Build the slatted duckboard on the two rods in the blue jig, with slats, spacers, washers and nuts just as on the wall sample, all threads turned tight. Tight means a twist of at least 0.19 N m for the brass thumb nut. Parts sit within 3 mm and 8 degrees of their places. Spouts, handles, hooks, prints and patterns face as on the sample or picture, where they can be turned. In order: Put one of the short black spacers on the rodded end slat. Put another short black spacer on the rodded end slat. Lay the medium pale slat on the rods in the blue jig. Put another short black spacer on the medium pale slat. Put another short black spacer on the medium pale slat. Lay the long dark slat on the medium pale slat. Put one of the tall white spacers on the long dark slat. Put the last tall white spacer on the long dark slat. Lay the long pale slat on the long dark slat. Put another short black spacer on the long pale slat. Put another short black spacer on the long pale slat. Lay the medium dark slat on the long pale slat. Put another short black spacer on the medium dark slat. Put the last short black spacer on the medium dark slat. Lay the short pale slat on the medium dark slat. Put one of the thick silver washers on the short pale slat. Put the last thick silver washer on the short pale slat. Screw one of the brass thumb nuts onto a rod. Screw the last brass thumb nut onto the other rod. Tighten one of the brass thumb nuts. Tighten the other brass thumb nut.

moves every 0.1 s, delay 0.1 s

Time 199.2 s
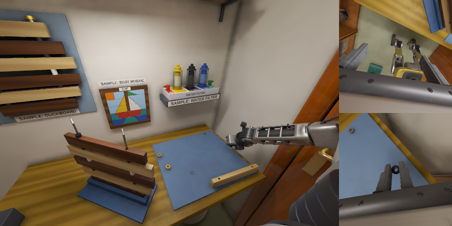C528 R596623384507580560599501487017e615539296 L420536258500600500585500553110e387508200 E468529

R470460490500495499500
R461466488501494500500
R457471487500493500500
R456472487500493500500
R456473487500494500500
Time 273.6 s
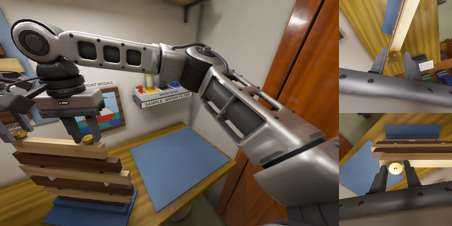C528 R451553308500600500406500467035e521512322 L401553313500600500519500402035e407499241 E468529

R500500500500444500500 L500501500500444500500
R500500500501444500500 L500500500500443500500
R500501500500444500500e498506501 L500500500500443500500
R500500500500446500500 L500500500500445500500
R500500500500463500500 L500500500500463500500
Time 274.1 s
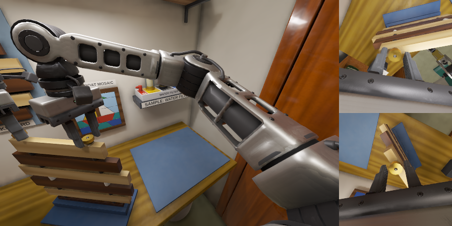C528 R451553308500600500480500402035e520515323 L401553313500600500594500467035e409497241 E468529

R500500499500485500500 L500499500500485500500
R500500500500497500500
R500500500500500500465 L500500500500500500465
hold
hold
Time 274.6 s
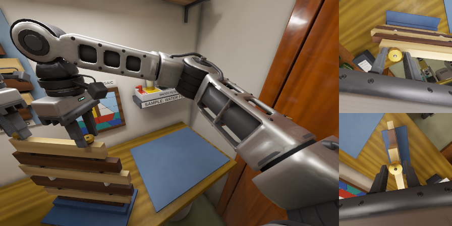C528 R451553308500600500493500400024e519516323 L401553313500600500598500480025e409497241 E468529

hold
R500500500500502500500 L501500500500502500500
R500500500500519500500 L501500500500519500500
R500500500500541500500e502493499 L501500500500541499500
R500500500500553500500 L501500500499553500500
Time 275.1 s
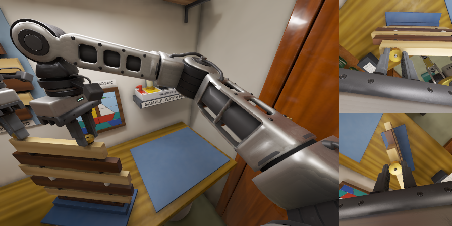C528 R451553308500600500464500407024e520515323 L401553313500600500588500453024e408498241 E468529

R500500500500556500500 L501500500500557500500
R500500500500556500500e502493498 L501500499500557499500
R500500500500556500500 L501501499500557500500
R500500501500556500500e502491497 L501501500500557500500
R500500501500556500500 L502501500499557500500
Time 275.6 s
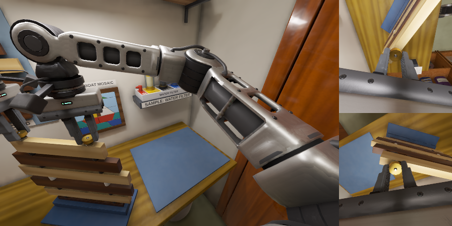C528 R451553308500600500401500483024e521511322 L401553313500600500504500400024e405502241 E468529

R500500501500557500500 L502501499499557500500
R500500500500557500500e502490497 L502501499500557499500
R500500500500556500500 L502501499499558499500
R500500501500556500500 L501501499499558500500
R500500501500556500500e502489495 L501501499499557500500
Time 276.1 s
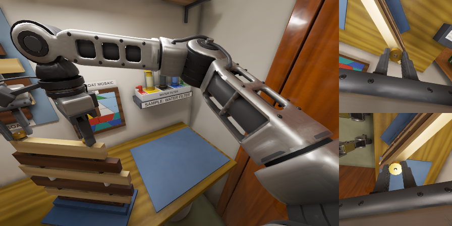C528 R451553308500600500436500577024e522507321 L401553313500600500415500447024e403505241 E468529

R501500501500557500500 L501501498499557500500
R501500500500557500500 L501501498499557500500
R501500501500556500500e501489495 L501501499499557500500e499502500
R501500501500556500500 L501501499499557500500
R501500500500557500500 L501501499499557500500
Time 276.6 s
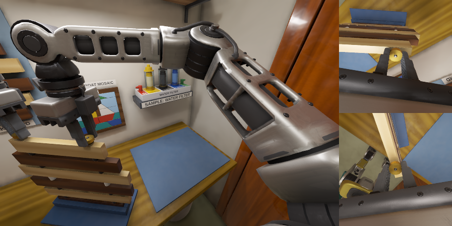C528 R451553308500600500534500594024e523501318 L401553313500600500411500546024e402508241 E468529

R500500500500557500500e501488492 L500501499500557500500
R500500500500556500500 L500501499500557500500
R500500500500556500500e500487491 L500501499500557500500
R500500500500556500500 L500501499500556500500
R500500500500556500500e500487490 L500501499500556500500
